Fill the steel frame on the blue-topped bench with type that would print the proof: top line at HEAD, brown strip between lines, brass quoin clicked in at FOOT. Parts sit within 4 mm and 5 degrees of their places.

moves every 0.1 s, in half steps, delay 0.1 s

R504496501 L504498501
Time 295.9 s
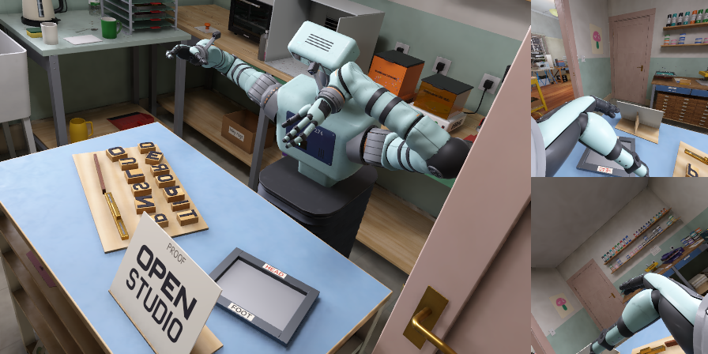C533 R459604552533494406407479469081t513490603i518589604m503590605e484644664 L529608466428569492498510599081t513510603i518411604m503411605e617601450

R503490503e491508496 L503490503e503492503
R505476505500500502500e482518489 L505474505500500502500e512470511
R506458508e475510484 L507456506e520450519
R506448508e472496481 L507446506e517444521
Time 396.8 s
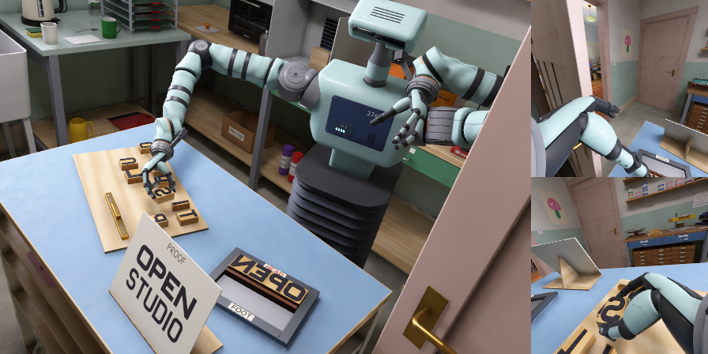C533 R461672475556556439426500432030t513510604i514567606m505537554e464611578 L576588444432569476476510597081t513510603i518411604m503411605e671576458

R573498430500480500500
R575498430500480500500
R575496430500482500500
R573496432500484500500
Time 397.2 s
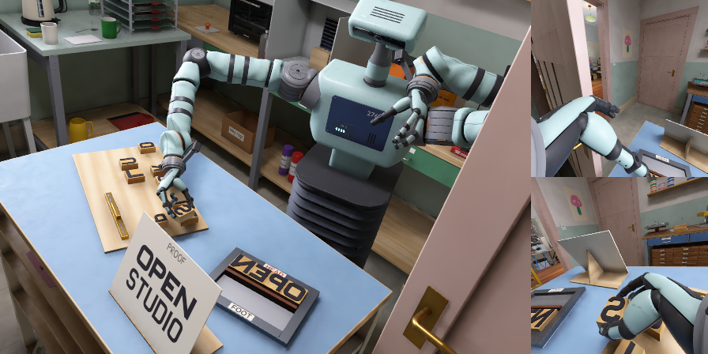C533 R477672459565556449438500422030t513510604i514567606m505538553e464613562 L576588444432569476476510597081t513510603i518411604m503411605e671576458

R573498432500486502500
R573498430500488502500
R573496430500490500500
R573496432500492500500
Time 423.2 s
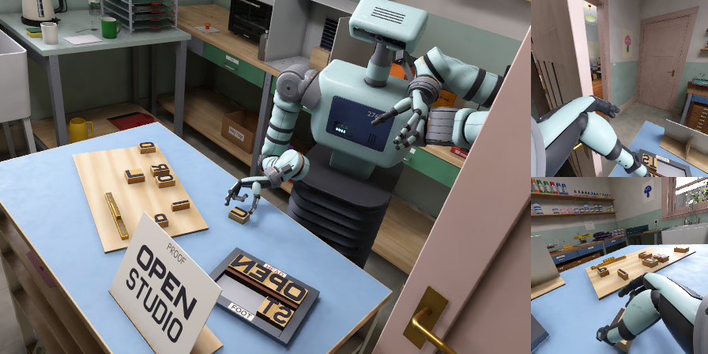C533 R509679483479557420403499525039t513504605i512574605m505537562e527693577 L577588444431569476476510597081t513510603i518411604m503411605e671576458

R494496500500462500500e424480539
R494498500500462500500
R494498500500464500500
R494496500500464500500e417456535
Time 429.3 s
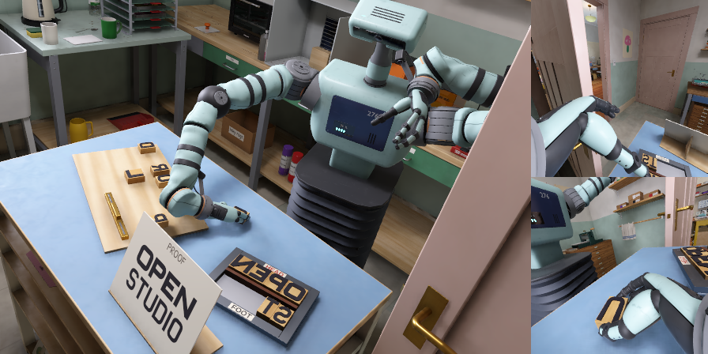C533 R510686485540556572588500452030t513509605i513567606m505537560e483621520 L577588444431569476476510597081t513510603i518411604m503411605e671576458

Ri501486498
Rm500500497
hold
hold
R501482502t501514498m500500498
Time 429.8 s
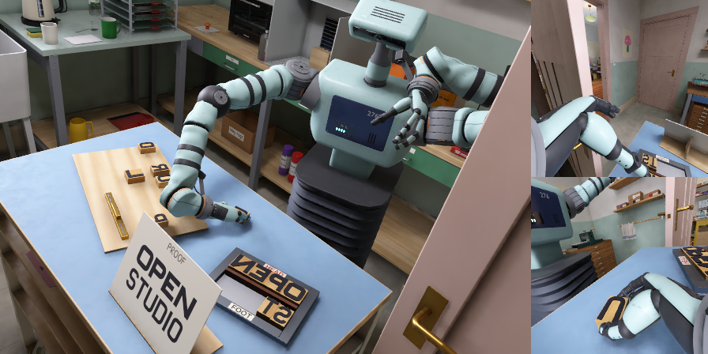C533 R510686485540556572588500452029t513510605i512567605m505537555e483620520 L577588444431569476476510597081t513510603i518411604m503411605e671576458

R502464500
R504448493500506500500
R505440481500514500500m500501499
R504456466500522500500e500478498
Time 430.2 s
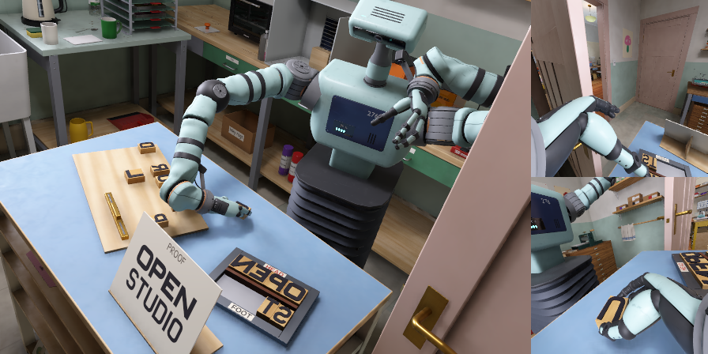C533 R510678483542556571586500449030t513510604i512567605m505537554e480614522 L577588444431569476476510597081t513510603i518411604m503411605e671576458

R506476452500532500500
R508488444500536500500
R505494446500536500500
R507498448498536500500
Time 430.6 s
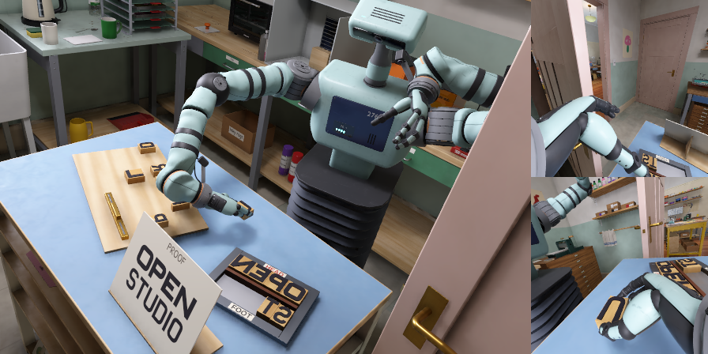C533 R512674472557556560572501430030t513510604i512567605m505538553e481613522 L577588444431569476476510597081t513510603i518411604m503411605e671576458

R507498446498538500500
R507498446500538500500
R507498446500538500500
R509498447498538500500
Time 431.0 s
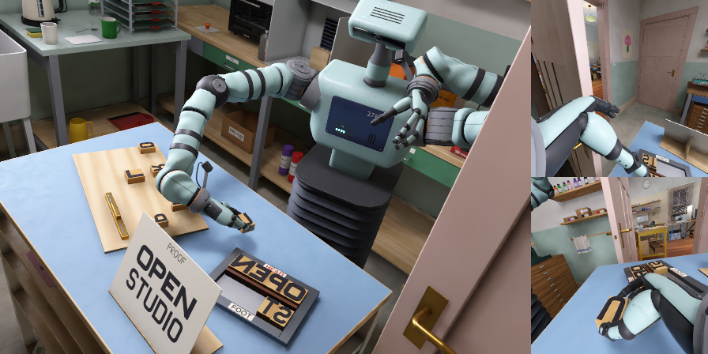C533 R513674459571556542550501413030t513510604i512567605m505538553e481614522 L577588444431569476476510597081t513510603i518411604m503411605e671576458

R509498449498538500500
R507496448500538502500
R509498447500538502500
R511498447498538500500
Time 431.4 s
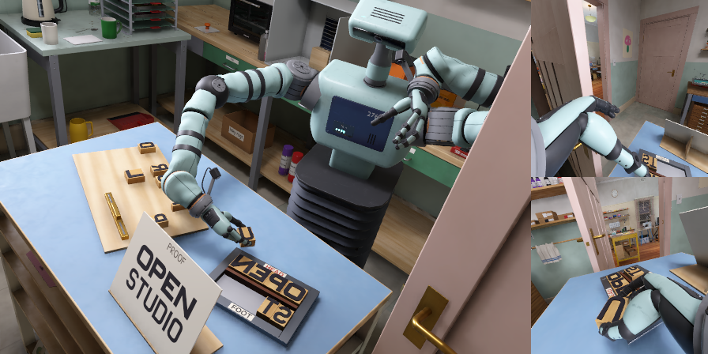C533 R515674446580556520524501403030t513510604i512567605m505538553e481614522 L576588444431569476476510597081t513510603i518411604m503411605e671576458

R511498447498536500500
R509498447500538502500
R509496447500538502500
R511496447498538500500
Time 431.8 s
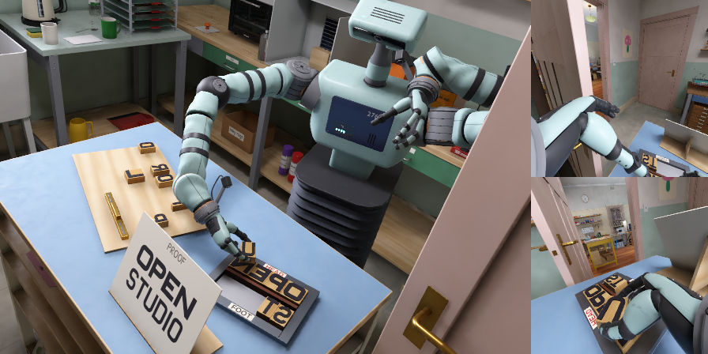C533 R517674432582556498497501400030t513510604i512567605m505538553e482614520 L577588444431569476476510597081t513510603i518411604m503411605e671576458

R511498447498538500500
R511500447500536502500
R513500448500536502500
R512504453500534502500
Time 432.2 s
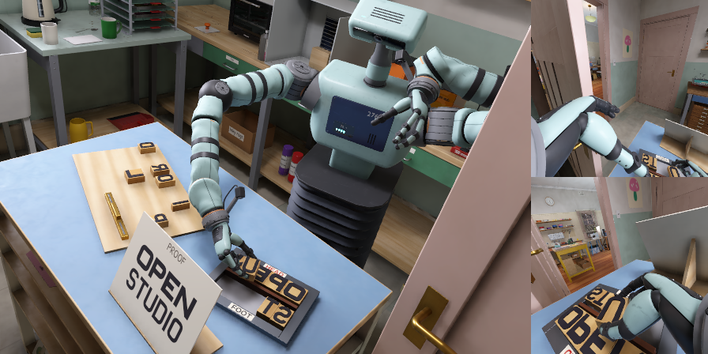C533 R519674419579556475470501405030t513510604i512567605m505538553e485617517 L577588444431569476476510597081t513510603i518411604m503411605e671576458

R510508461498528501500
R508512477498520500500
R504516491500512500500
R501512496
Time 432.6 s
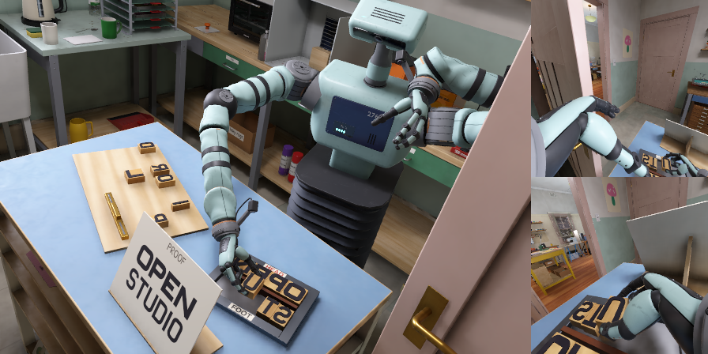C533 R520676412573556462453501412030t513510604i512567605m505538553e488622515 L577588444431569476476510597081t513510603i518411604m503411605e671576458

R500504498
R502500500
hold
hold
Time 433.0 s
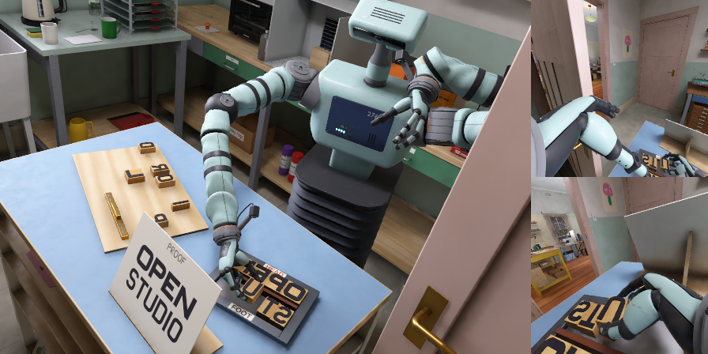C533 R521678411573557461452500412030t513510604i512567605m505538553e489623514 L577588444431569476476510597081t513510603i518411604m503411605e671576458

R507502498
R513510491
R514512493
R509512496
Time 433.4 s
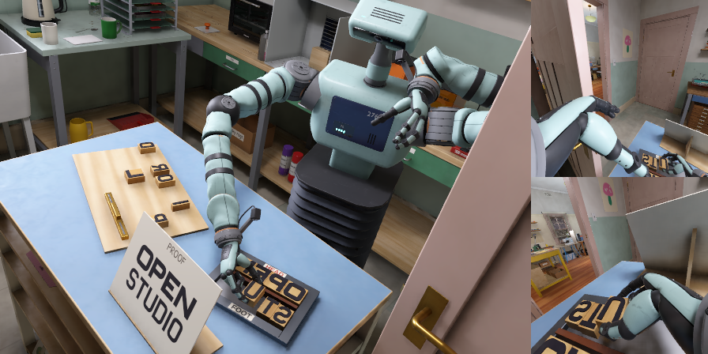C533 R522680409573557461452501412030t513510604i512567605m505538553e491625512 L577588444431569476476510597081t513510603i518411604m503411605e671576458

R506510500
R504508501
R503510503
R501512502t500511499i501489499
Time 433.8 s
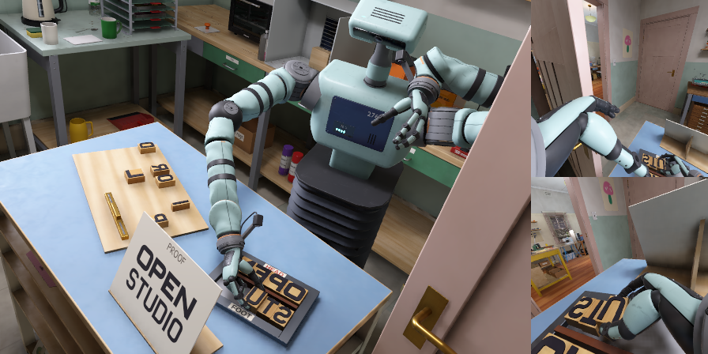C533 R523683408572557461452500412030t513510604i512567605m505538553e492627512 L577588444431569476476510597081t513510603i518411604m503411605e671576458

R501508502t500504500i500496500
R501502502t500499500i500501500
Rt500499500i499502500
R503502503t500499500i499503500
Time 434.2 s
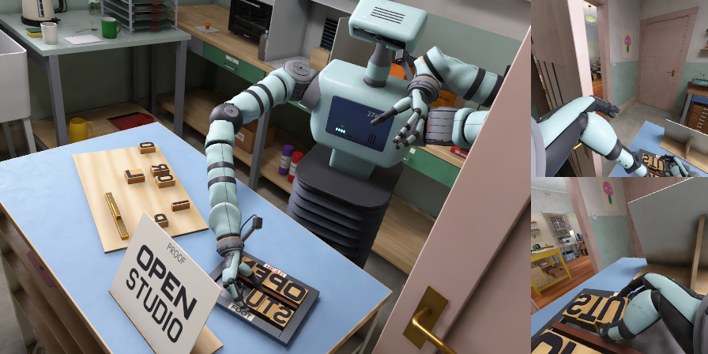C533 R523684409572556460452500412032t513508604i513567605m505538553e493629512 L577588444431569476476510597081t513510603i518411604m503411605e671576458

Rt500498500i499503500
Rt500496500i499506500m500500501
Ri499507500m500499505
Rt500498500i499508500m500500505
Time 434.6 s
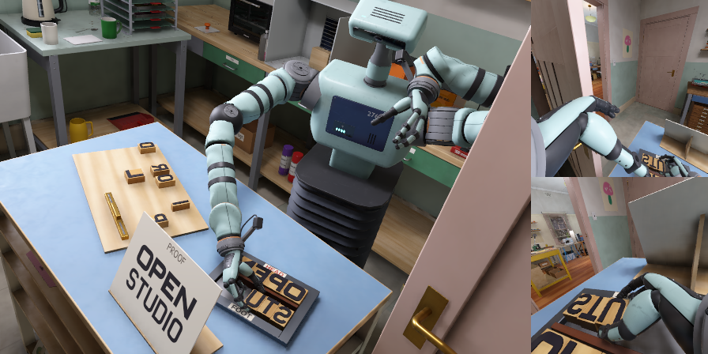C533 R523684409572556460452500412036t513505604i513569605m505538554e493629512 L577588444431569476476510597081t513510603i518411604m503411605e671576458

Rt500501500i499507499m500500505
Rt500501500i499506499m500500505
R499498504
R499484504i498504500
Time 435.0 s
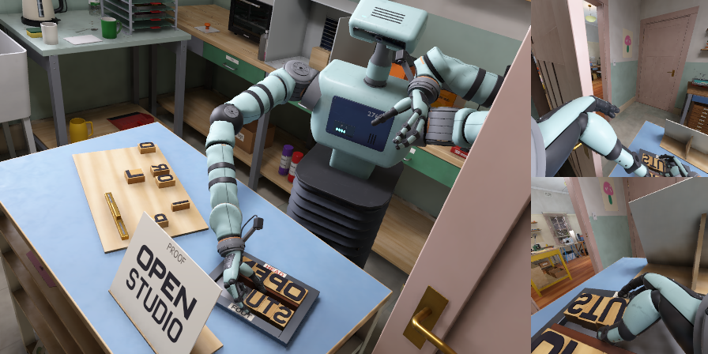C533 R524684409573556461452500412038t513505604i514574605m505537559e493629512 L577588444431569476476510597081t513510603i518411604m503411605e671576458

R496466507i498502500
R487452526501502504500i500498500m500500501
R473448549502504507500t500499500
R457460572504506507500i501497500
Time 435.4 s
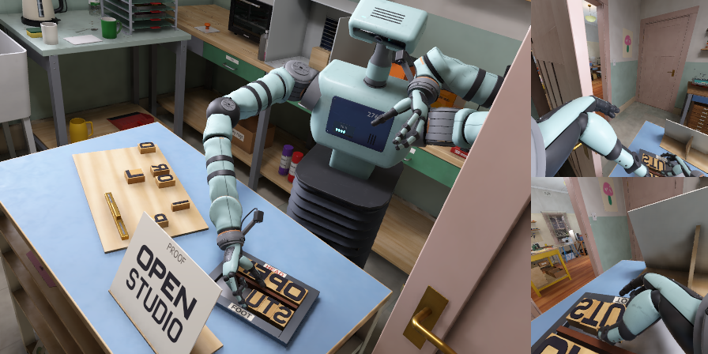C533 R521677412571558460451499413039t513505604i512577605m505537562e485621517 L577588443431569476476510597081t513510603i518411604m503411605e671576458

R447476588506508510500
R444486593508508510500
R444490593508508510500
R444492591508506510500
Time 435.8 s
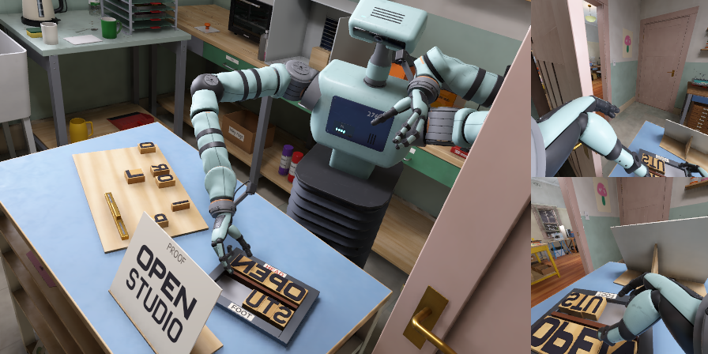C533 R509673430563565458445499416039t513504604i513575605m505537562e472613534 L576588444431569476476510597081t513510603i518411604m503411605e671576458

R444494591510506511500
R444494593510508511500e476458572
R444492593508508510500e482458574
R444492591510508511500
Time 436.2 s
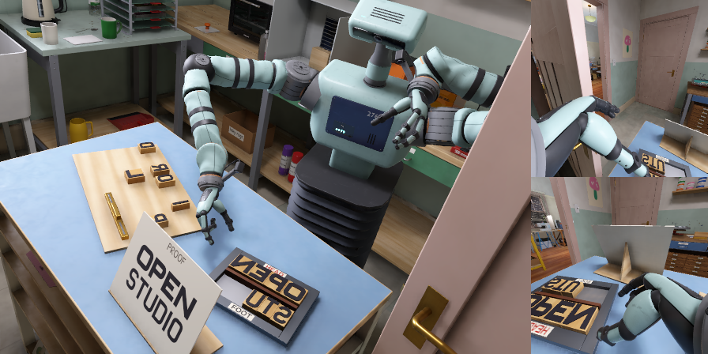C533 R497672450555572458440499420039t513504604i513575605m505537562e466605552 L576588444431569476476510597081t513510603i518411604m503411605e671576458

R444492591510508509500
R444494591508508508500
R444494591507508506500
R442494593505508505500
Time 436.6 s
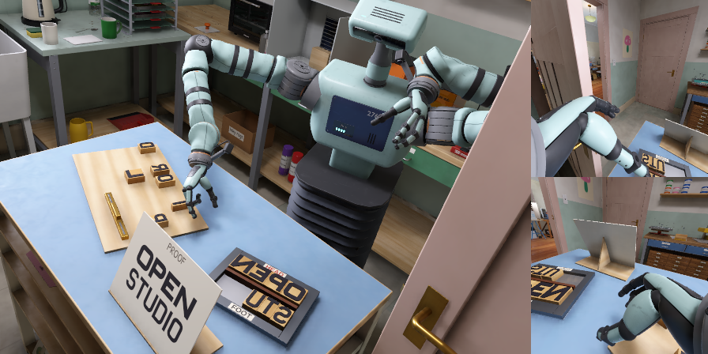C533 R484671470547578459434499425039t513504604i513575605m505537562e465599571 L576588444431569476476510597081t513510603i518411604m503411605e671576458

R442496593503508503500
R444498593504508501500
R444498591502508500500
R448498586499508498500
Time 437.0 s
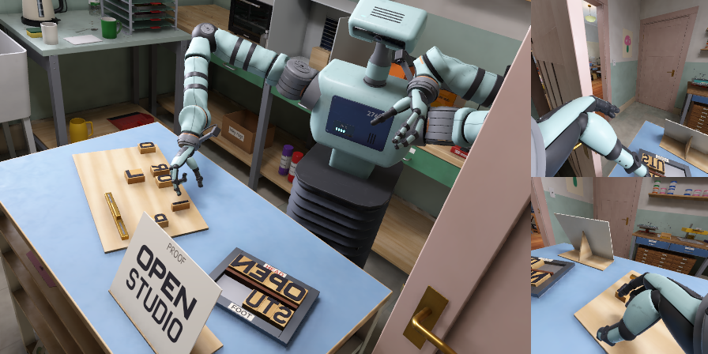C533 R471670490542580458430500429039t513504604i513575605m505537562e469596590 L576588444431569476476510597081t513510603i518411604m503411605e671576458

R451500581497508495500
R464500563497506495500
R478500540499504498500
R481498526498504500500
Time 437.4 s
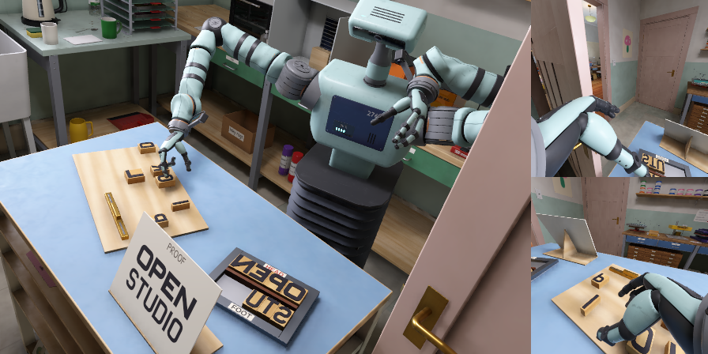C533 R461671506542578453426500433039t513504604i513575605m505537562e473595601 L576588444431569476476510597081t513510603i518411604m503411605e671576458

R484496523e507494506
R488496522499500498500e505482497
R490498524499502498500e505482497
R489500526499502498500
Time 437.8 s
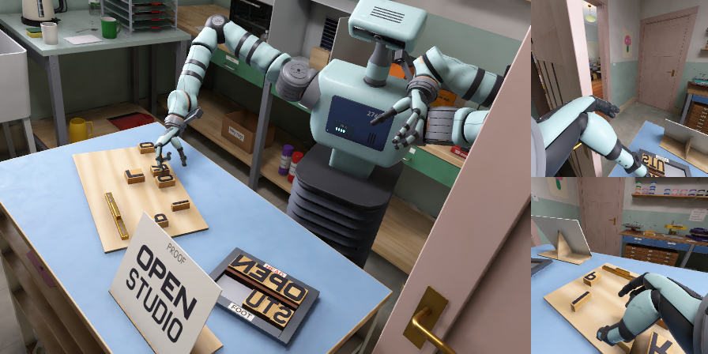C533 R457670510542577451425500434039t513504604i513575605m505537562e475592602 L576588444431569476476510597081t513510603i518411604m503411605e671576458

R486498530499502498500
R470498552495504497500
R453500579491508494500
R445500589492510492500
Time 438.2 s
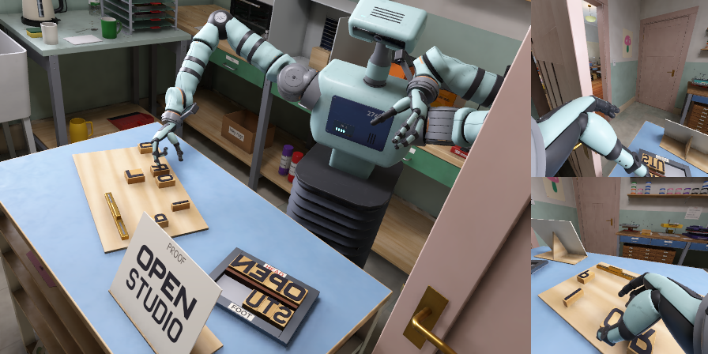C533 R451671520543574448423499436039t513504604i513575605m505537562e477589604 L576588444431569476476510597081t513510603i518411604m503411605e671576458

R444500591492510492500
R444500591489508493500
R444500591489508493500
R444500591489510493500
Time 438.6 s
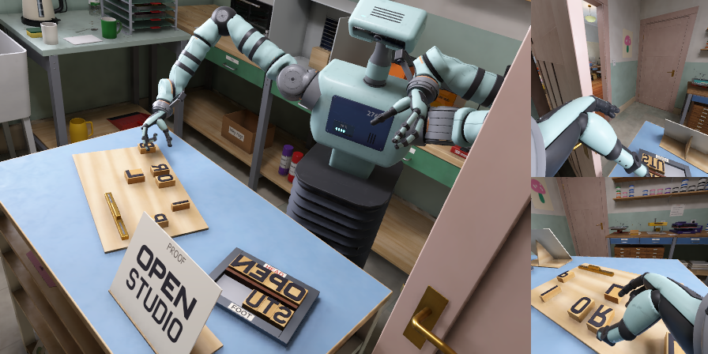C533 R438671540543567439419500442039t513504604i513575605m505537562e478588605 L576588444431569476476510597081t513510603i518411604m503411605e671576458

R445502589489510493500
R451508581491508494500
R458512568493508496500
R474516545
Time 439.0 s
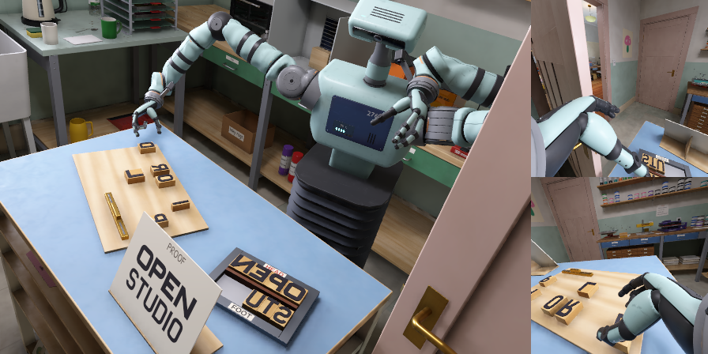C533 R426673559542560432415500447039t513504604i513575605m505537562e474595604 L576588444431569476476510597081t513510603i518411604m503411605e671576458

R489518520498502500500
R498512508498502500500
R501504504
R501500502
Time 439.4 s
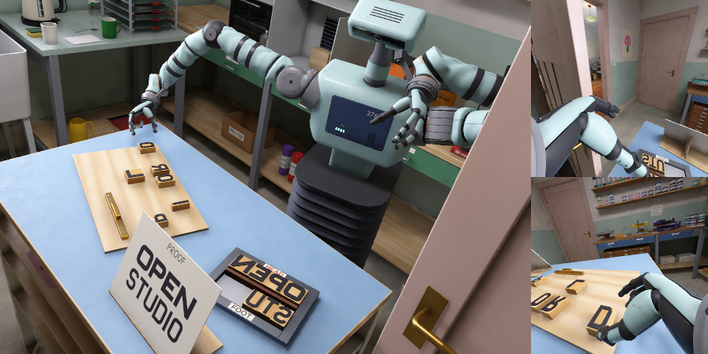C533 R423676563542558430414500449039t513504604i513575605m505537562e473599603 L576588444431569476476510597081t513510603i518411604m503411605e671576458

hold
hold
hold
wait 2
R504494499
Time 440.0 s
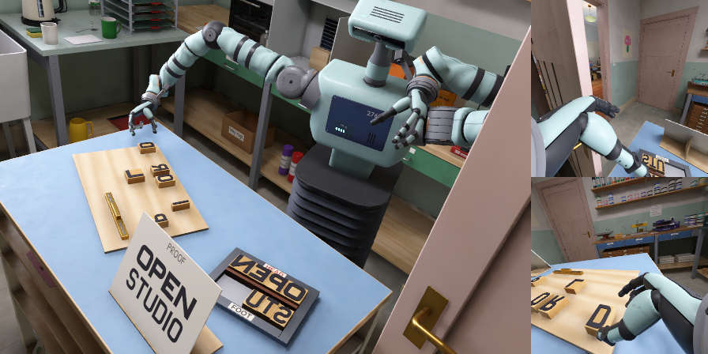C533 R423677563541559430414500449039t513504604i513575605m505537562e473599603 L576588444431569476476510597081t513510603i518411604m503411605e671576458

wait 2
R502496500
hold
R505500495
R513506483
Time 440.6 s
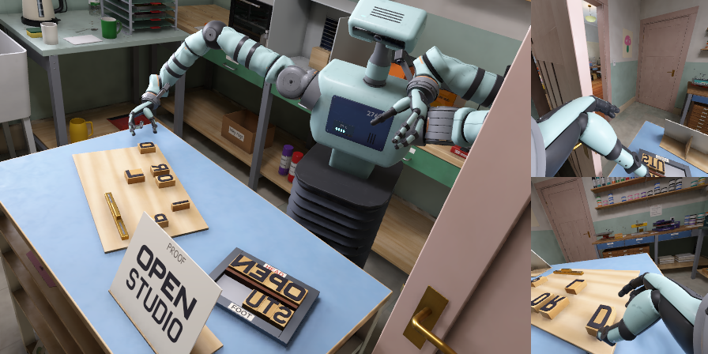C533 R423676563541559430414500449039t513504604i513575605m505537562e473599603 L576588444431569476476510597081t513510603i518411604m503411605e671576458

R517512471
R520518468
R516522475t500504500i500494500
R509524488
